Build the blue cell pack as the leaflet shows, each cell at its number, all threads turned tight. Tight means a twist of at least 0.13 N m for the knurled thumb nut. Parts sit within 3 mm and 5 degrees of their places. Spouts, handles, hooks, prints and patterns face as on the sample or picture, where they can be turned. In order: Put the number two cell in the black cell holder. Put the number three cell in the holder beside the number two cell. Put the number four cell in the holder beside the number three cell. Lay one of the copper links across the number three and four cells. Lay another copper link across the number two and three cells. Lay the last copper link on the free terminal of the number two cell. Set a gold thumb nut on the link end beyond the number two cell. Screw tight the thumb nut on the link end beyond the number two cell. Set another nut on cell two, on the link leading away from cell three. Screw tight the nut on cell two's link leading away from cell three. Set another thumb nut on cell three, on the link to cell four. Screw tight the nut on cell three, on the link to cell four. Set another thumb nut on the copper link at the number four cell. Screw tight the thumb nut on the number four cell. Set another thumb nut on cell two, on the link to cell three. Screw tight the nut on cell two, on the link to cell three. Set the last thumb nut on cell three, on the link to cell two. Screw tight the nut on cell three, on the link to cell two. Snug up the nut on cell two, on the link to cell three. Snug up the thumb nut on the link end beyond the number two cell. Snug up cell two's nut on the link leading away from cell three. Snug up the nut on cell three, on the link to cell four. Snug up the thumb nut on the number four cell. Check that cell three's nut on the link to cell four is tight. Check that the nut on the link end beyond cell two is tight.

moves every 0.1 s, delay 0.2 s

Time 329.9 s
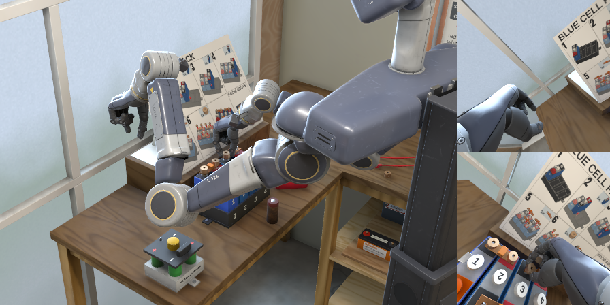C531 R504735633500600500420500560001t506535625i525558626m506544574r490541566l479540559e596717609 L447690584500600500579501438014t515474625i515433625m506456574r490460566l478461559e477696515

Rt510510496i494490496
Rt510511496
Rt509512496i497489496
hold
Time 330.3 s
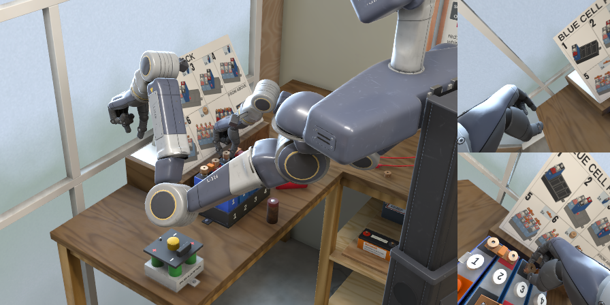C531 R504735633500600500420500560005t510532624i521560625m506544574r490541566l479540559e597717609 L447690584500600500579501438014t515474625i515433625m506456574r490460566l478461559e477696515

Rt504498500i497503500
Rt504495500i498506500
Rt503495500
Rt496497500i504503500
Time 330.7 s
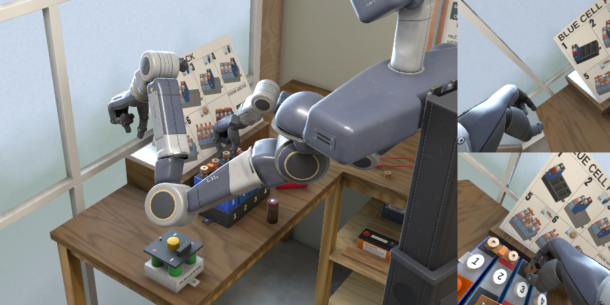C531 R504735633500600500420500559008t514530624i516562626m506544574r490541566l479540559e597717609 L447690584500600500579501438014t515474625i515433625m506456574r490460566l478461559e477696515

Rt489501500i510499500
Rt485505500i514495500
Rt488508500i511493500
Rt496509499i504492499
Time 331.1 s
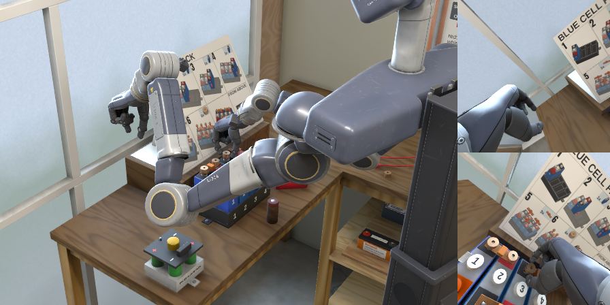C531 R504735633500600500420500560013t509527624i522566626m506544574r490541566l479540559e597717609 L447690584500600500579501438014t515474625i515433625m506456574r490460566l478461559e477696515

Rt505511499i497489498
Rt509514498i493487496
Rt510509499i494491497
hold
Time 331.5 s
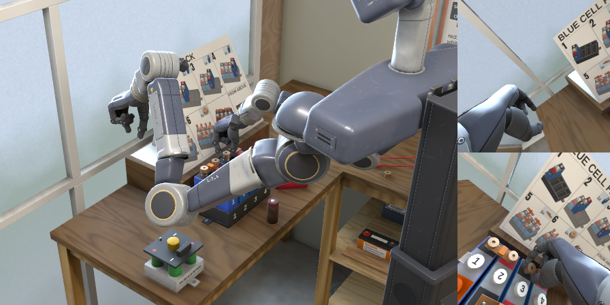C531 R504735633500600500420500560001t503535624i529557625m506544574r490541566l479540559e597717609 L447690584500600500579501438014t515474625i515433625m506456574r490460566l478461559e477696515

Rt510507499i495492497
Rt511507498i495492497
Rt512508497i494492496
Rt513508497i494491496
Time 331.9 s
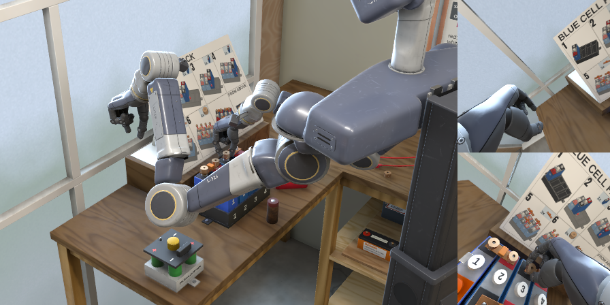C531 R504735632500600500420500559000t504536624i526557625m506544574r490541566l479540559e596717609 L447690584500600500579501438014t515474625i515433625m506456574r490460566l478461559e477696515

Rt513509497i495491496
Rt513511496i496490496
Rt511511496
Rt507497500i498502500
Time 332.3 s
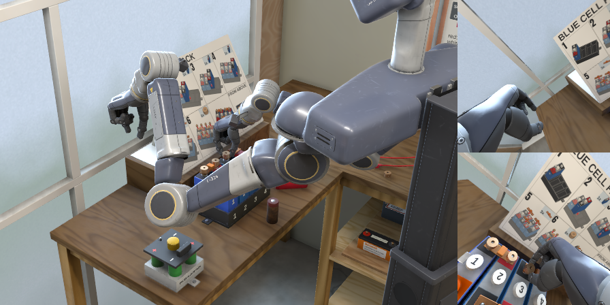C531 R504735633500600500420500559004t509533624i518560625m506544574r490541566l479540559e597717609 L447690584500600500579500438014t515474625i515433625m506456574r490460566l478461559e477696515

Rt505493501i499506501
Rt503492501i499508501
Rt498495500i501505500
Rt491499500i508501500
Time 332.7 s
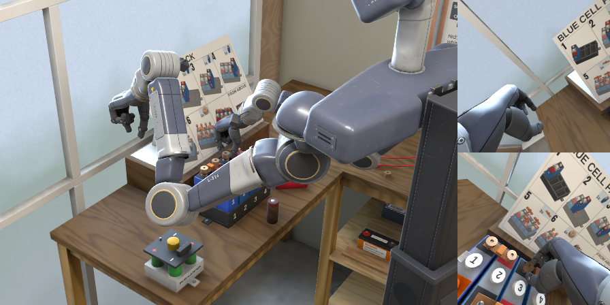C531 R504735633500600500420500560009t516530624i515563626m506544574r490541566l479540559e597717609 L448690584500600500579501438014t515474625i515433625m506456574r490460566l478461559e477696515

Rt486504500i513496500
Rt486507500i513494500
Rt493508500i507492499
Rt501510499i499490498
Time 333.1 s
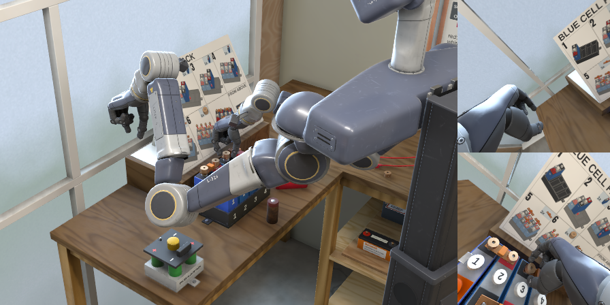C531 R504735633500600500420500560011t506528624i525564626m506544574r490541566l479540559e596717609 L447690584500600500579501438014t515474625i515433625m506456574r490460566l478461559e477696515

Rt508513499i494488497
Rt510514498i494488497
Rt509507499i495492497
Rt509507499
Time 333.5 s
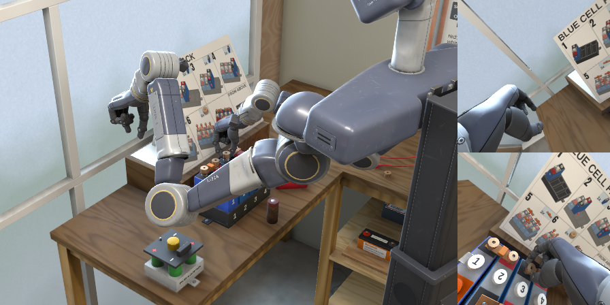C531 R504735632500600500420500560000t504537624i527556625m506544574r490541566l479540559e596717609 L447690584500600500579501438014t515474625i515433625m506456574r490460566l478461559e477696515

Rt510507498i495492496
Rt511507497i494492496
Rt512508497i494492496
Rt513508497i494491496
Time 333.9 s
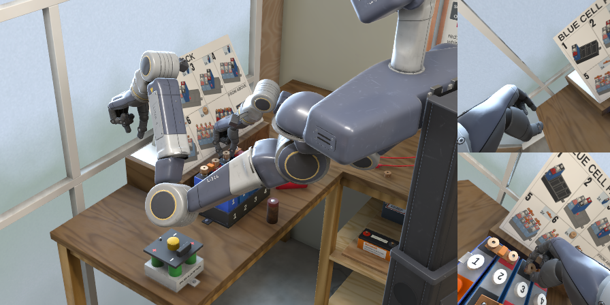C531 R504735633500600500420500559000t505536624i525557625m506544574r490541566l479540559e597717609 L447690584500600500579501438014t515474625i515433625m506456574r490460566l478461559e477696515

Rt514509497i495491497
hold
hold
Rt506505498i500494498
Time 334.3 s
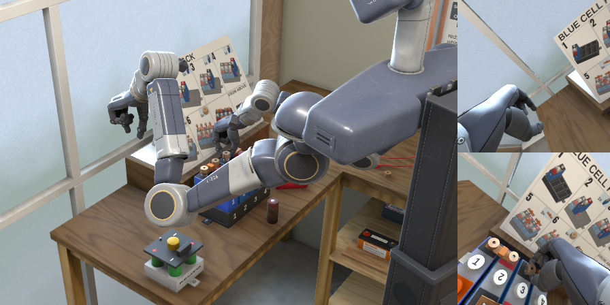C531 R504735633500600500420500559003t509534623i517560625m506544574r490541566l479540559e597717609 L447691584500600500579500438014t515474625i515433625m506456574r490460566l478461559e477696515

Rt503496500i499503500
Rt503491501i499508501
hold
Rt501495501
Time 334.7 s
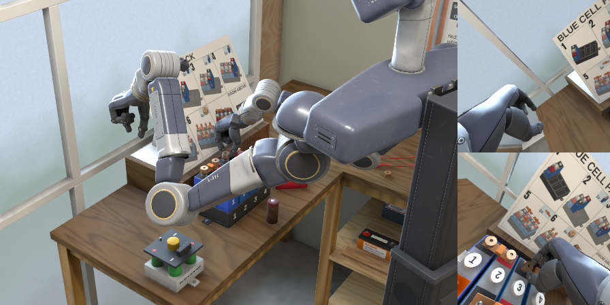C531 R505735634500600500420500560005t514533623i516560625m506544574r490541566l479540559e597717609 L448690584500600500579501438014t515474625i515433625m506456574r490460566l478461559e477696515

Ri500502500
hold
hold
hold
